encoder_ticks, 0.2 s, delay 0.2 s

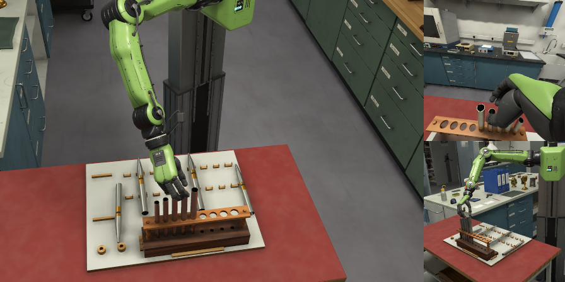R joints -47 108 84 0 155, 517 -538 1175, 30 36 -89, 77 -64 0, 26, tips 15 26 125, 23 67 126, 6 67 126, -10 40 66. Torso joints 939. Base. Camera 1192 -1070 2167, -54 49 -68, 63 77 6
1510,3279,2999,2052,3815,26,15,26,125,23,67,126,6,67,126,-10,40,66,939,0,0,2048

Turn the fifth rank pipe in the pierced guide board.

1463,3324,3002,2017,3834,27,15,26,125,23,67,126,7,67,126,-10,40,65,939,0,0,2048
